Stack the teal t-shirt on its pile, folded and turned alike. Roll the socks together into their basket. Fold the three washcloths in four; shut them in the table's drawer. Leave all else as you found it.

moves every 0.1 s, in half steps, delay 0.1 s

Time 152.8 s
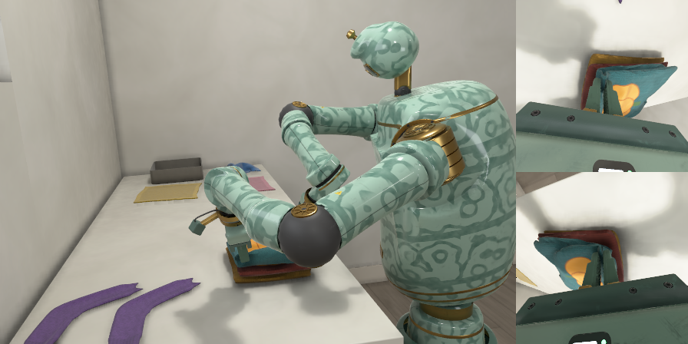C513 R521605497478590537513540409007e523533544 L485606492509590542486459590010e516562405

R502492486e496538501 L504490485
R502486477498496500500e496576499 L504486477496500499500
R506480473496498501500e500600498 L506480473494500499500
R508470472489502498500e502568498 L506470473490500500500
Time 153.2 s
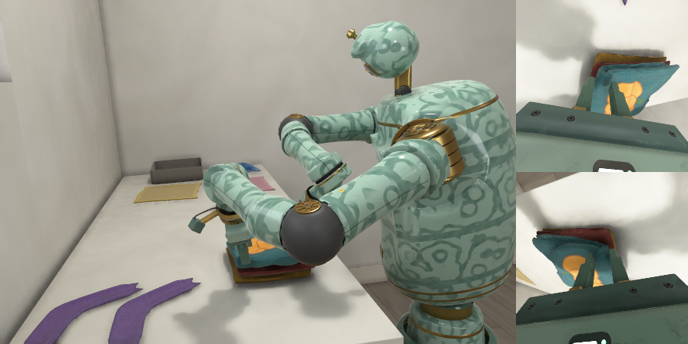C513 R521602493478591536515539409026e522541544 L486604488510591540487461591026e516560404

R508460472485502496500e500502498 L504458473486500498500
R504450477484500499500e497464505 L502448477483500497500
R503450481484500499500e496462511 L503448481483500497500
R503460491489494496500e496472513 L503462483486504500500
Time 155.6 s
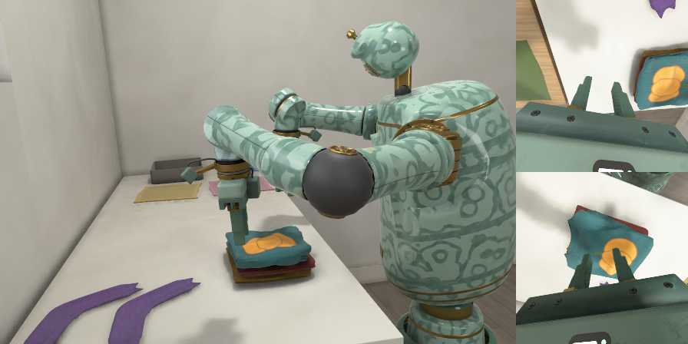C513 R512576526494600504563507423036e522533592 L487581455504600506513494599035e524539393

R478496589497486494503 L500496464492506503500
R476496593497484492500 L498496462493508505500
R478496593497486494500 L500498464495508505500
R482498578499490496500 L501498469496506503500
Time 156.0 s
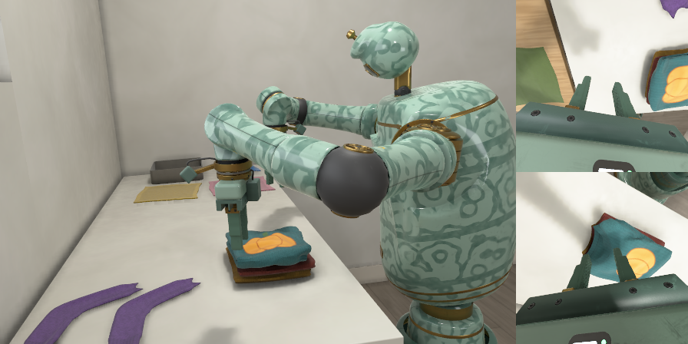C513 R507575545498600501572501431039e529534610 L486580447501600502518498598038e528538390

R488500554499492496500 L501498480496504501503
R494500527 L500500490
hold
hold
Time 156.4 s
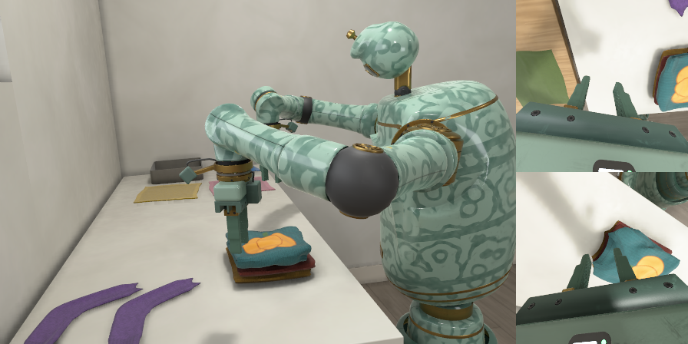C513 R505575555500600499575499434039e536533619 L486580443500600500521500598041e531537388

hold
hold
hold
B501499504
B504497513
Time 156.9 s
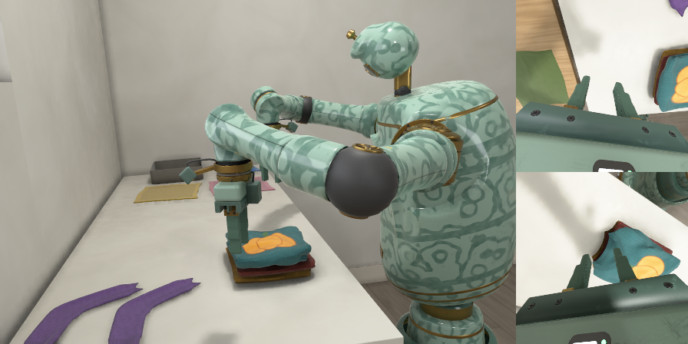C513 R505575555500600500575500434039e536533619 L486580443500600500521500598041e531537388

B507493525
B511490538
B515487550
B518485559
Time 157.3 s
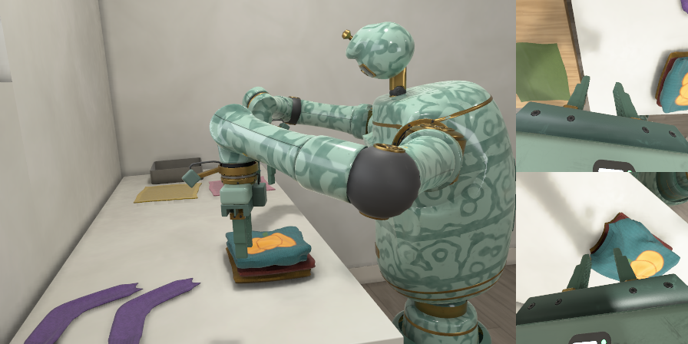C513 R498575549500600500580500441039e526533617 L489580437500600499512500599041e537537386

B520482567
B522481573
B523481577
B523481578
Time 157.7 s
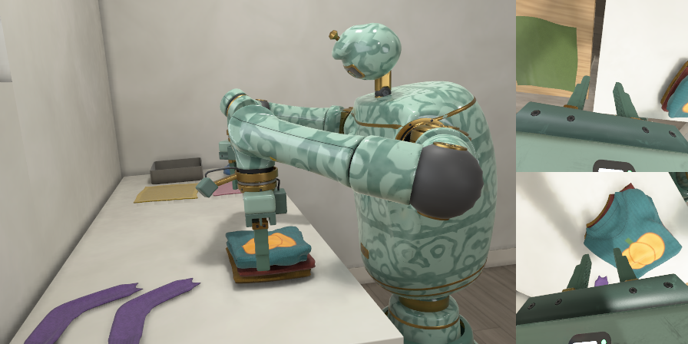C513 R484575534500600500591500458039e499533606 L498580422500600500492500600041e554537382

R500498498 L500500498 B523480577
B522481573
B521483568
B518485561
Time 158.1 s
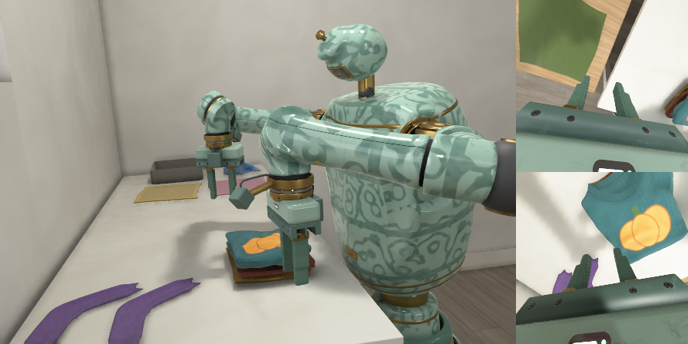C513 R473575515500600500598500479039e471533588 L511580409500600500470500595041e575537382

B515487552
B512489540
B509492528
B504496515
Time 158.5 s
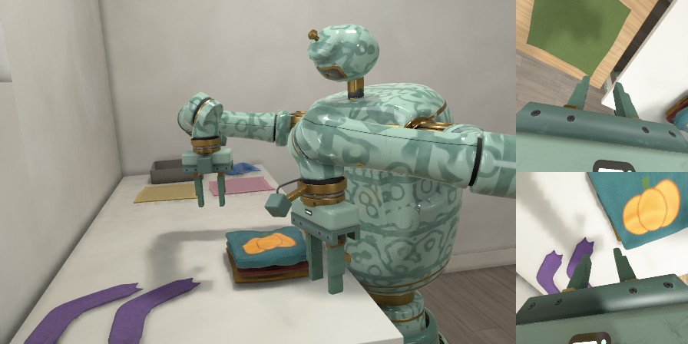C513 R468575501500600500600500493039e454533572 L521580401500600500457500590041e589537385

hold
hold
hold
hold
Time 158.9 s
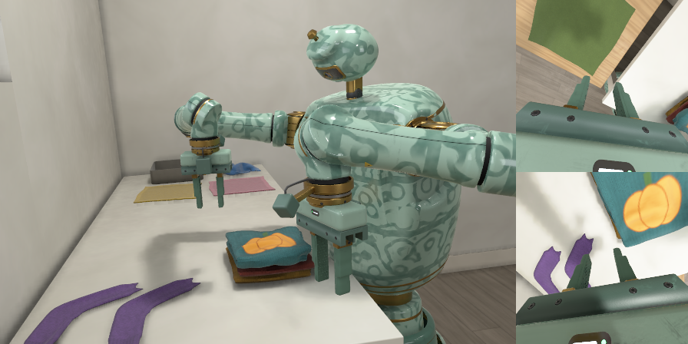C513 R467575500500600500600500495039e451533569 L522580401500600500455500589041e592537385

hold
hold
R479502500500494500500
R455506498499486502503
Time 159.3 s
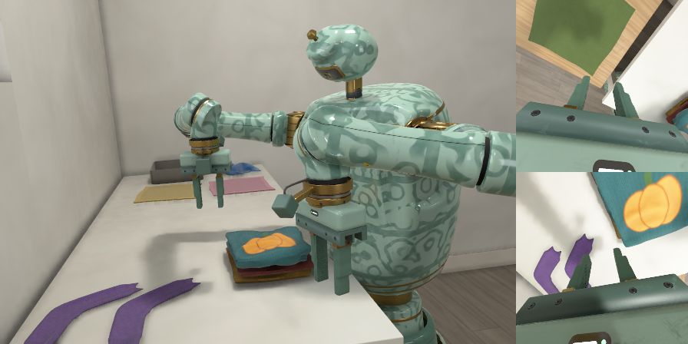C513 R467575500500600500600500496039e451533569 L522580401500600500455500589041e592537385

R432512494499476502500
R420518491499472502500
R417524492498470503500
R419530493500468504500
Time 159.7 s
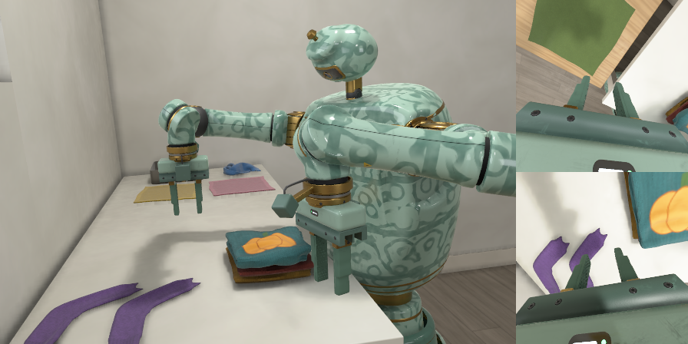C513 R452578498500600499599500513042e451532570 L522580401500600500455500589041e592537385

R423534493500468504500
R426536493498470503503
R431540491498472503500
R436544491498474503500
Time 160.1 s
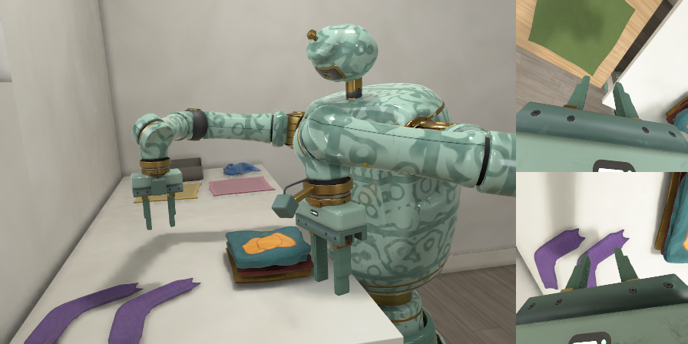C513 R436586496498600498594503535045e451534568 L522580401500600500455500589041e592537385

R440552492500476504500
R443560491500478504500
R448568491498478503500
R454570492498480503500
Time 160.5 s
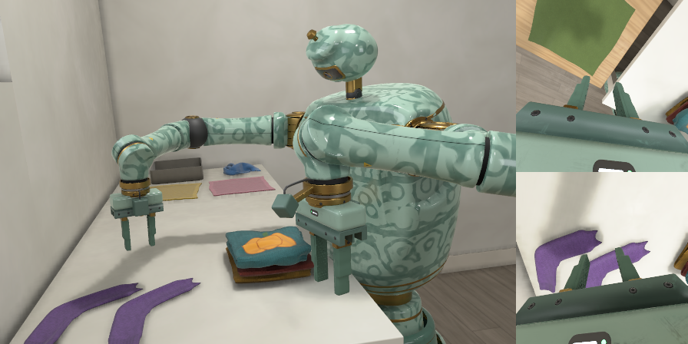C513 R423597494496600497586505550045e451539564 L522580401500600500455500589041e592537385

R466558495498484503500
R477542496498488503500
R490522497
R498506499
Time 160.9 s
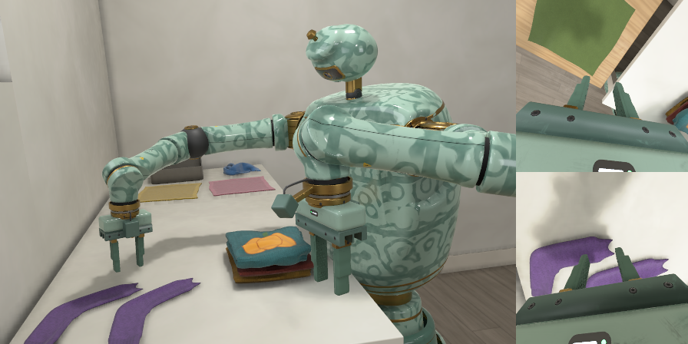C513 R416609493495600496580507559045e451546560 L522580401500600500455500589041e592537385

hold
hold
R500506500
R499512497
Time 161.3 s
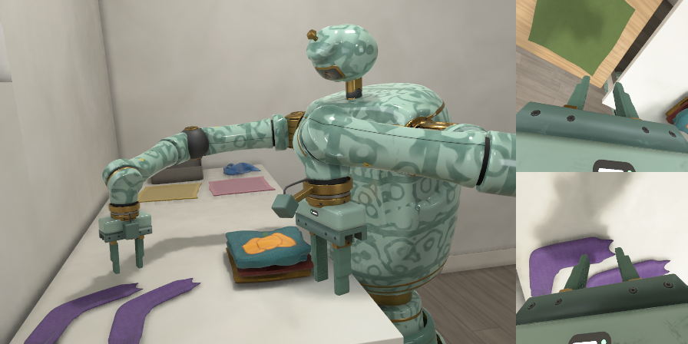C513 R416609493494600496580507559045e451547560 L522580401500600500455500589041e592537385

R498520495
R498522492
R499526493
R498526495
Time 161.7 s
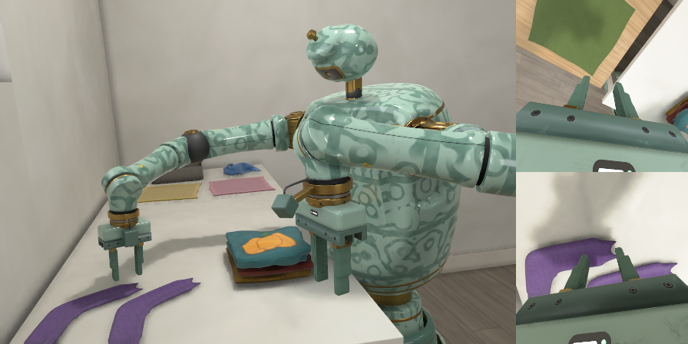C513 R415613492495600496580507559045e452549558 L522580401500600500455500589041e592537385

R498520495
R499512497
R501506498500498500500
hold
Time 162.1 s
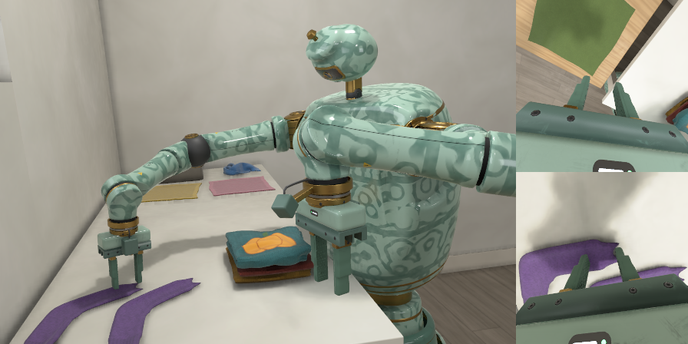C513 R415618491495600496580507559045e452551556 L522580401500600500455500589041e592537385

hold
R500498500
hold
R500500500
R500502500
R500506500
R502506501
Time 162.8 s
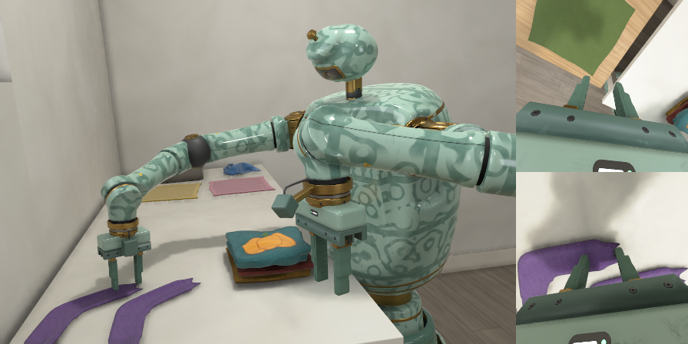C513 R415618491495600496580507560045e452552555 L522580401500600500455500589041e592537385

R502504501
R499504502
R499506502
R502506501
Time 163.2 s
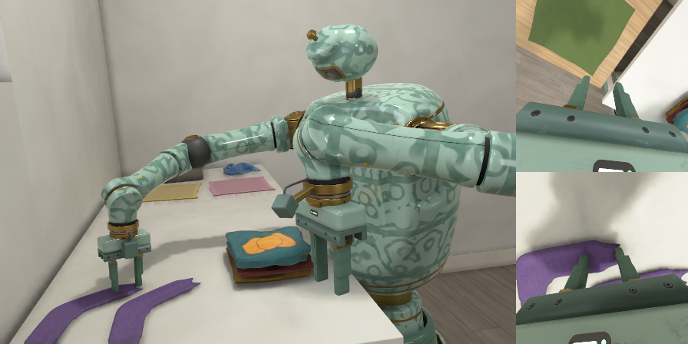C513 R415619491495600496580507560045e452553555 L522580401500600500455500589041e592537385

R502504501
R500504500500500500497
R500506500
R500506500500500500497
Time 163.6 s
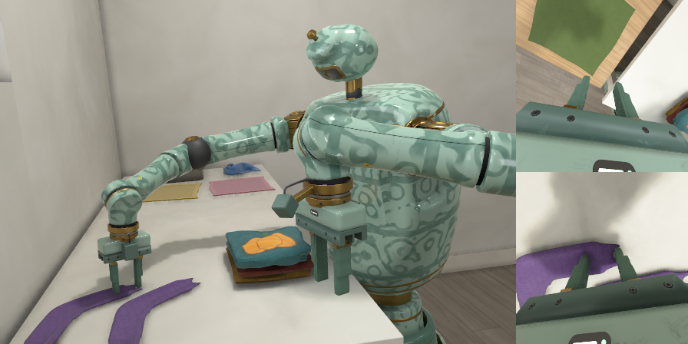C513 R415620491495600496580507559042e452553555 L522580401500600500455500589041e592537385

hold
R497504498499500502496
R495504497
R495504497499500502496
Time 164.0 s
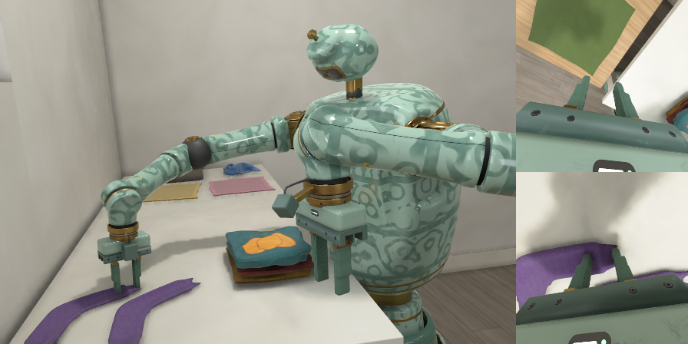C513 R414620491495600496580507560035e453553555 L522580401500600500455500589041e592537385

R498504496
R498504496500500500495
R495504497
R495504497500500500495
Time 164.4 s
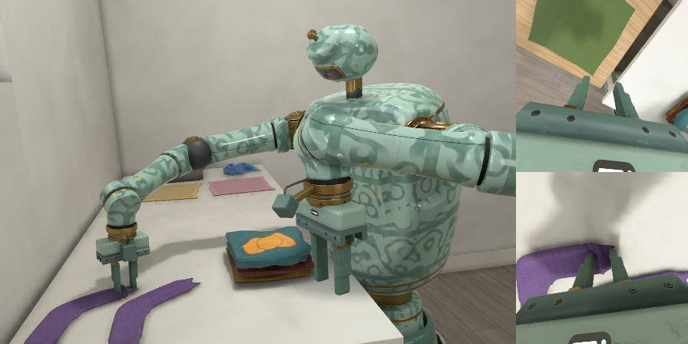C513 R414620490494600496580507559027e453553553 L522580401500600500455500589041e592537385

R495504497
R497504498499500502495
R497504498
R495504497500500500495
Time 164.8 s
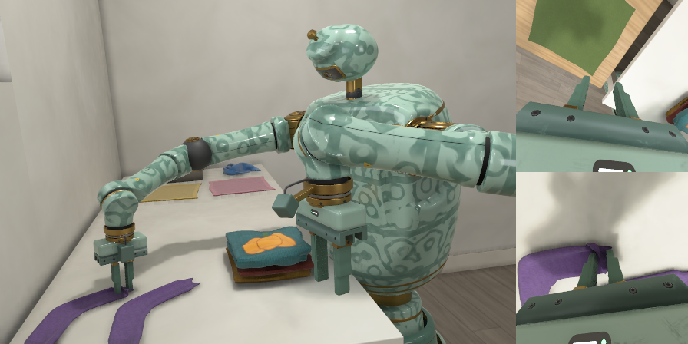C513 R413621489494600496580507559017e453553552 L522580401500600500455500589041e592537385

hold
R497506498500500500494
R495504497499500502494
R493504496
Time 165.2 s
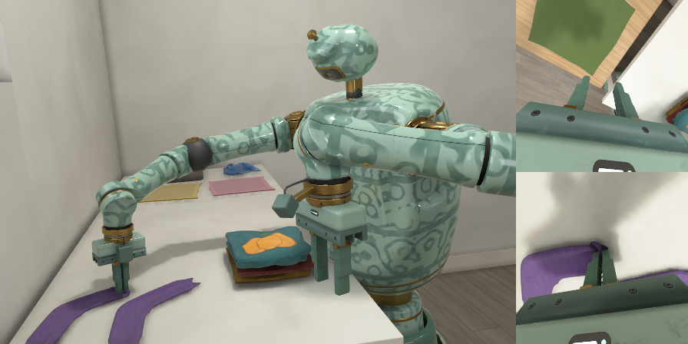C513 R412621489495600496580507559004e453553551 L522580401500600500455500589041e592537385

hold
hold
hold
R498506499
hold
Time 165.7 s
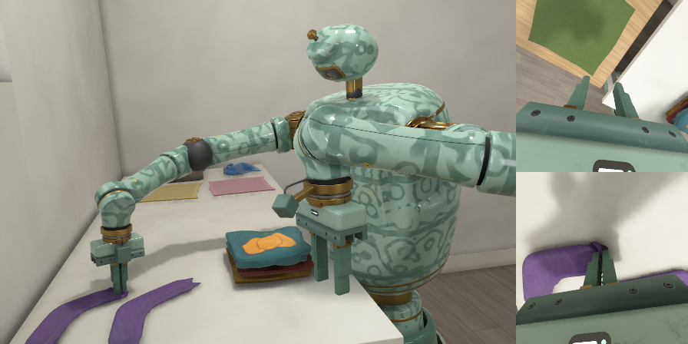C513 R411621488494600496580507559004e454554550 L522580401500600500455500589041e592537385

hold
hold
R501496514500492500500
R503488531501486498500
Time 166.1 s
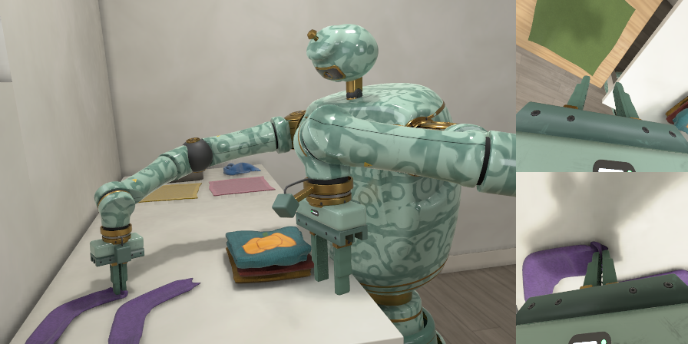C513 R411621488494600496580507560004e454554549 L522580401500600500455500589041e592537385

R504484550501480498500
R507486561501478498500
R507490568503480499500
R506496570504484498500
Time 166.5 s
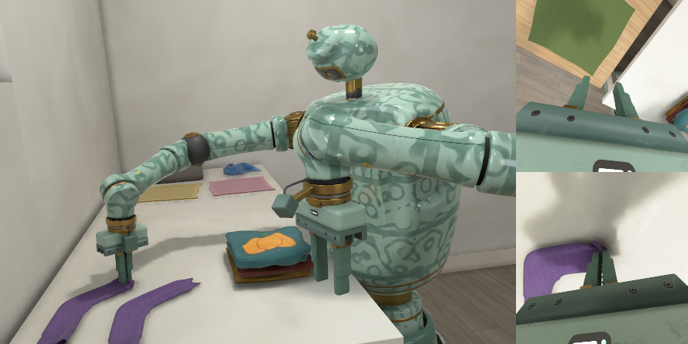C513 R412618499495600496570507571004e451551561 L522580401500600500455500589041e592537385

R506498570503484495500
R506496570503484495500
R505496572502484497500
R505498572504484498500
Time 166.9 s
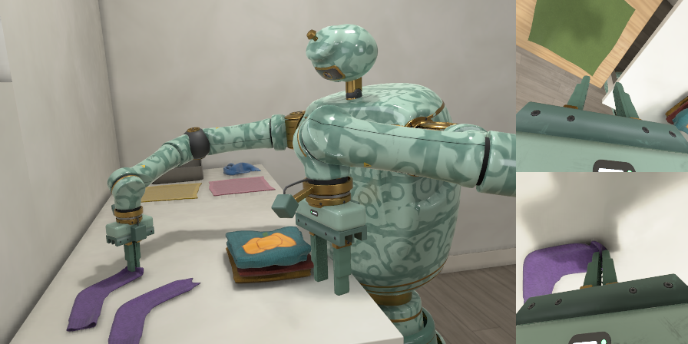C513 R413617514497600497561504579004e451549574 L522580401500600500455500589041e592537385

R506500575505484496500
R507498573503486495500
R507498573502486497500
R506500570504486498500
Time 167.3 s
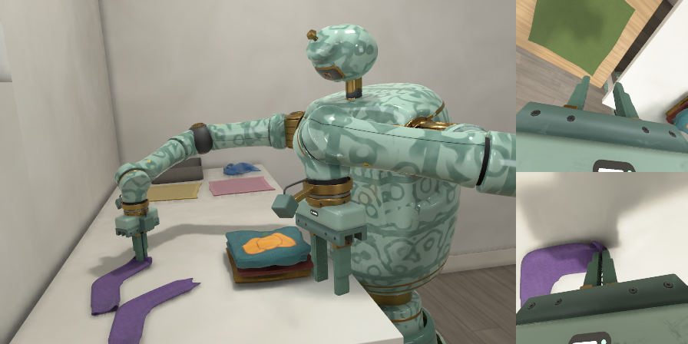C513 R414617529500600499552501585004e453547587 L522580401500600500455500589041e592537385

R506500570501486498500
R509498569501488498500
R511498570501488498500
R509500569500488500500
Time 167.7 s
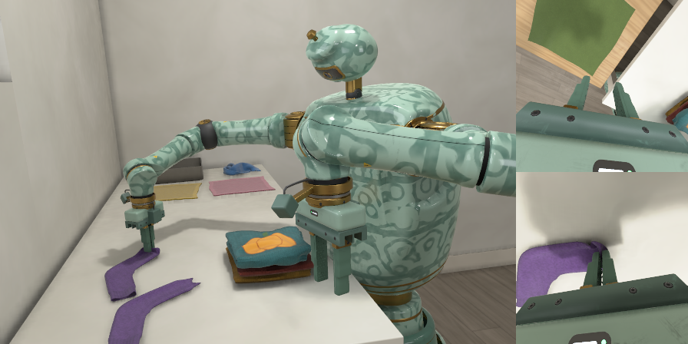C513 R416617544500600500544500590004e457546599 L522580401500600500455500589041e592537385

R508500571500488500500
R507498568500488500500
R507498552501490498500
R506500538501494498500
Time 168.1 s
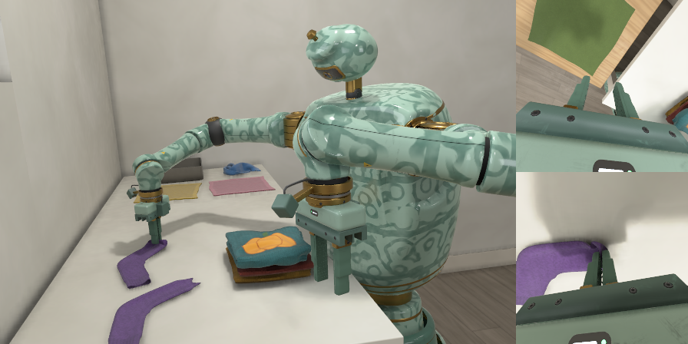C513 R417617559500600499535501594004e463546611 L522580401500600500455500589041e592537385

R505500519
R502500505500498500500
hold
hold
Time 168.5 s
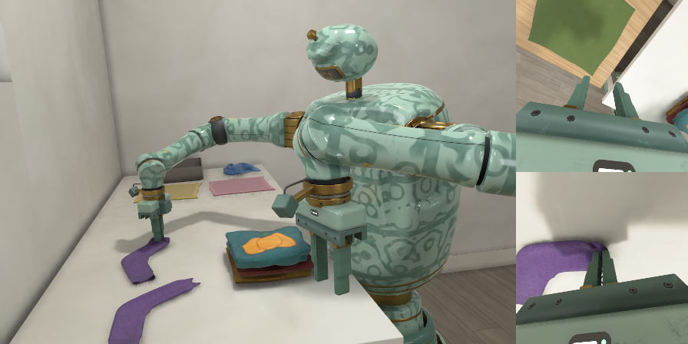C513 R418617562500600500533500594004e465545614 L522580401500600500455500589041e592537385

R502498501
hold
B500500496
B500500485
B501499469
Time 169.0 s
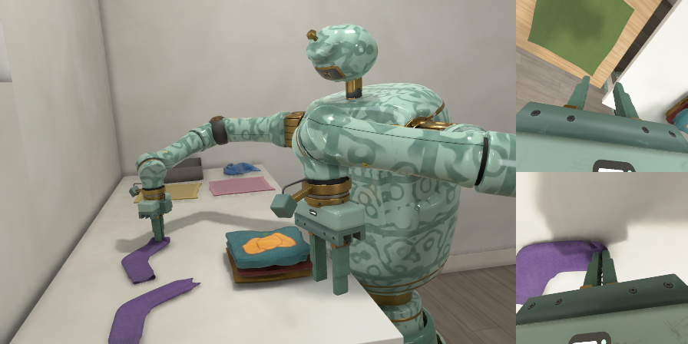C513 R418617563500600500534500594004e465545614 L521580401500600500456500590041e591537385

B501498454
B501498442
B501498434
B501498430
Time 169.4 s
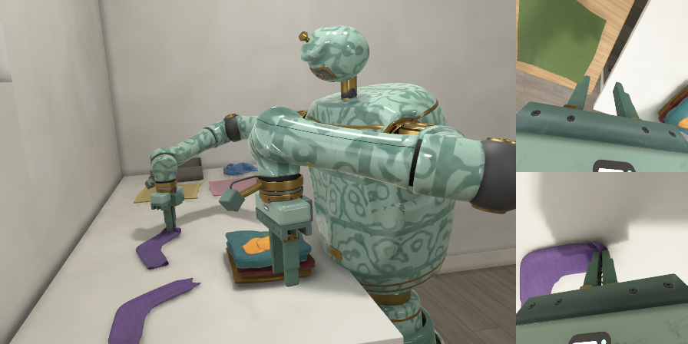C513 R424617587500600500547500588004e476545628 L502580412500600500469500595041e573537385

B501498430
B501498434
B502498443
B501498455
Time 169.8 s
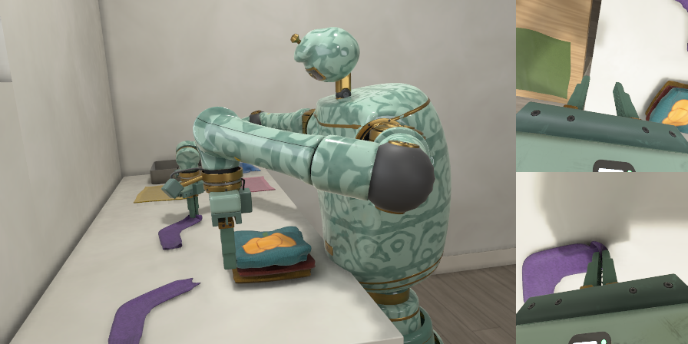C513 R438617617500600499564500577004e498545648 L480580430500600500489500599041e543537390

B501499470
B500500487
hold
hold
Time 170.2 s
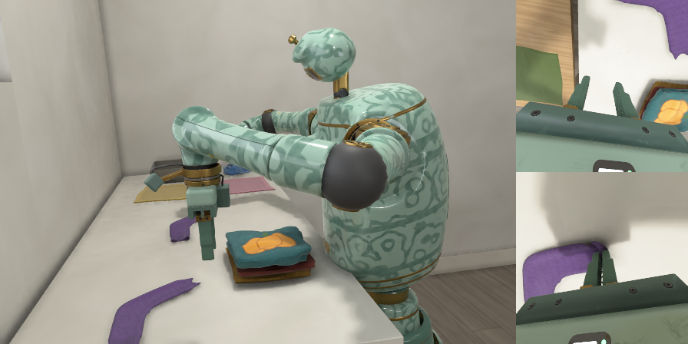C513 R445617627500600499569500572004e510545655 L473580438500600499496501600041e529537394

hold
hold
hold
Re500492500
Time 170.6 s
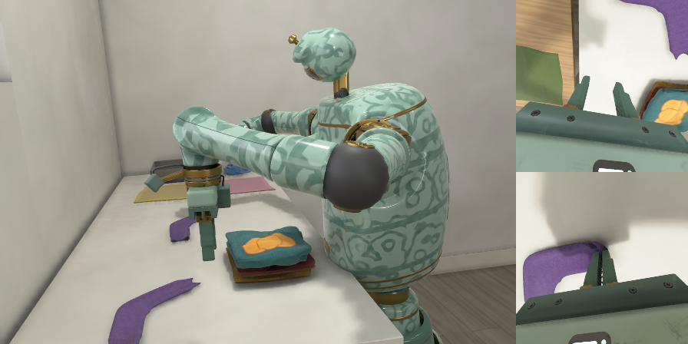C513 R445617627500600500569500572004e509545655 L473580437500600500496500600041e530537394

hold
R500498504500498500500e496484498
R501500514500492500500
R500498526500486500500
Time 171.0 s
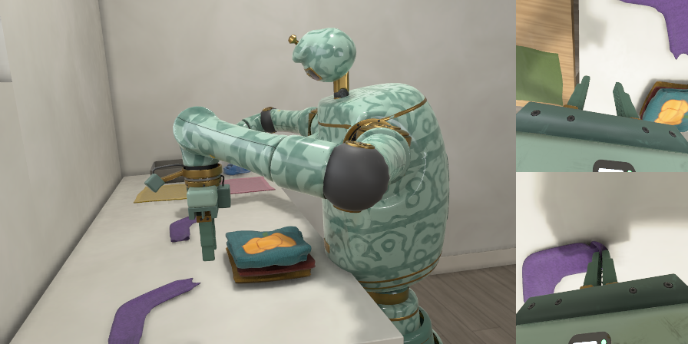C513 R445617628500600500568500573004e509543655 L473580437500600500496500600041e530537394

R501502538500480500500
R498502546500474500500
R498502548500472500500
R498500548500476500500
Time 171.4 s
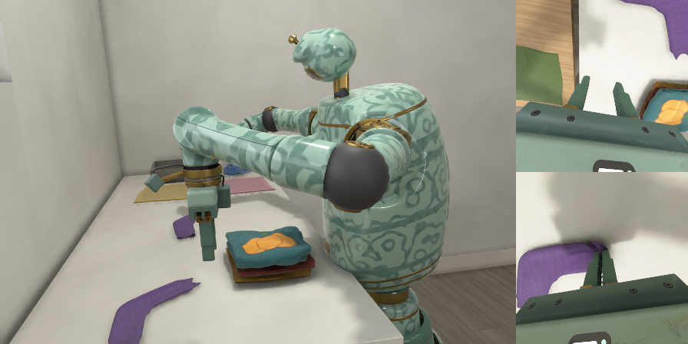C513 R444618636500600500555500583004e511543656 L473580437500600500496500600041e530537394

R498500550502480500500
R496502550502484500500
R496504550500486500500
R496506540500486500500e494490497
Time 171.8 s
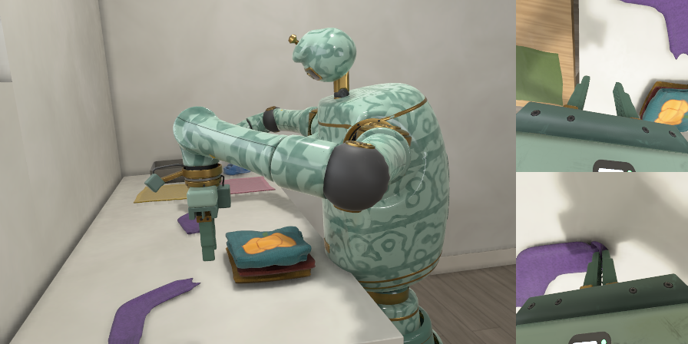C513 R443618646500600500543500590004e512543657 L473580437500600500496500600041e530537394

R498506524500488498500e487468491
R498498522500494500500e477442484
R500492522e489454489
R503492516e498478496
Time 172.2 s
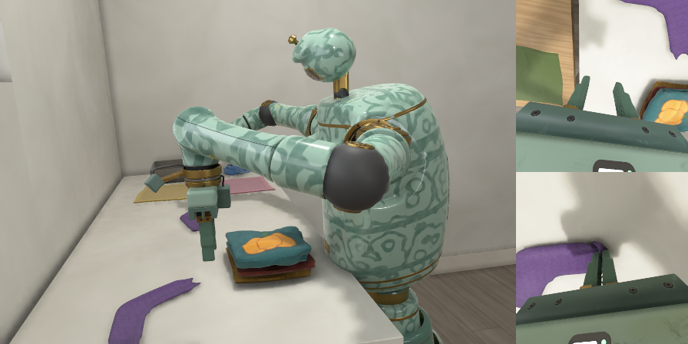C513 R442619652500600499537501593004e509537655 L473580437500600500496500600041e530537394

R506500505502500500500
R502500500502500500500
hold
hold
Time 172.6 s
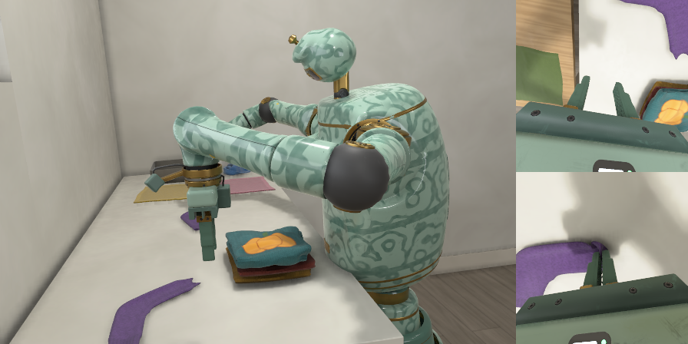C513 R443619653500600500537500593004e509534654 L473580437500600500496500600041e530537394

hold
hold
R500500498
hold
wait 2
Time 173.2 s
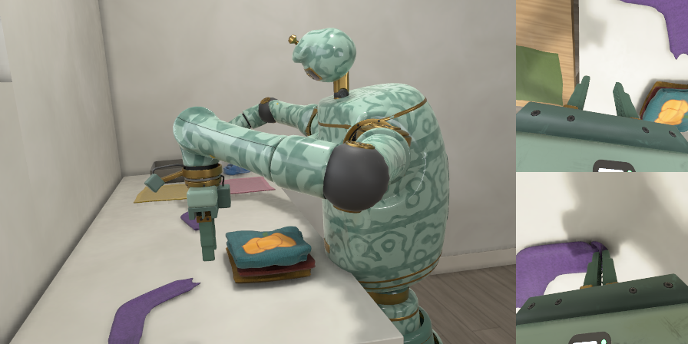C513 R443619653500600500537500593004e509535654 L473580437500600500496500600041e530537394

R502500500500502500510
R502498502500504500521
R505490509500508500500e509508507
R507482515500514500506e519510512
R509472515500516500500e519508512
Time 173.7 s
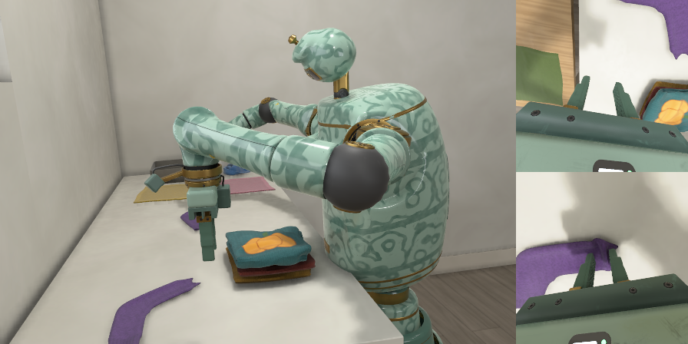C513 R443618653500600500540500592025e510535655 L473580437500600500496500600041e530537394

R507462511500516500509e519504512
R506456501500514500500e517496508
R503458492500514500505e513502507
R501464488500512500500
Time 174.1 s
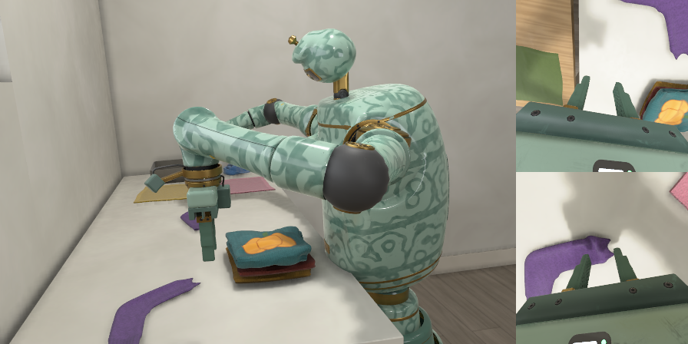C513 R445611656500600500550500587040e514536657 L473580437500600500496500600041e530537394

R503476488500508500500
R501486492
R504496496
hold
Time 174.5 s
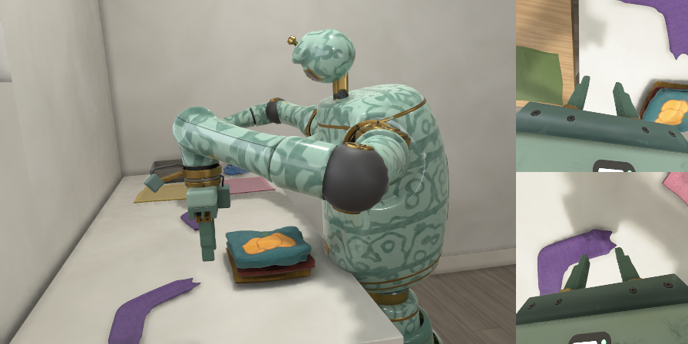C513 R445605653500600500555500583045e516536658 L473580437500600500496500600041e530538394

hold
R498492478500502500500 L496502500
R496482453e494502495 L490502499500498500500
R494474429500504500500e489500493 L482506498
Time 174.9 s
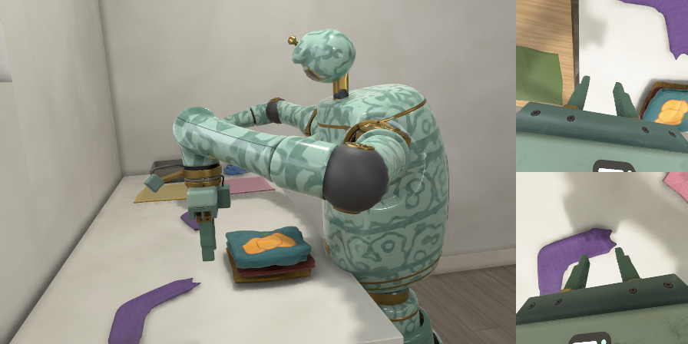C513 R445605652500600500556500583045e516535658 L473580437500600500496500600041e530538394

R494472415500506500500 L478508500500498500500
R494470405500506500500 L476508500500498500500
R494472405500504500500 L476510500500496500500
R494474405500504500500 L474508500
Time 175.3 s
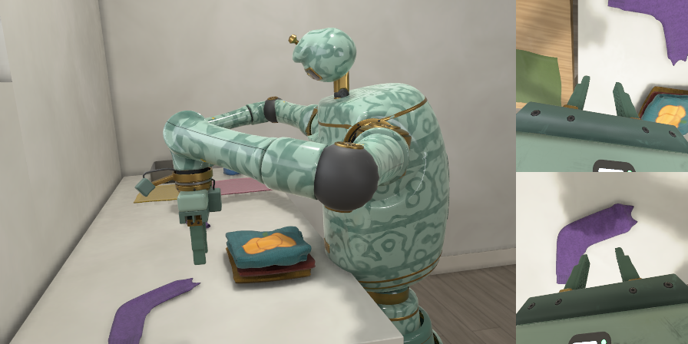C513 R444599635500600500559500581045e512534656 L468582437501600500494500600041e526538396

R496474405498506500500 L476508500500498502503
R498478405498506500500 L476508500500496502500
R498480405500506500500 L476510500
R499482403500506500500 L476510500
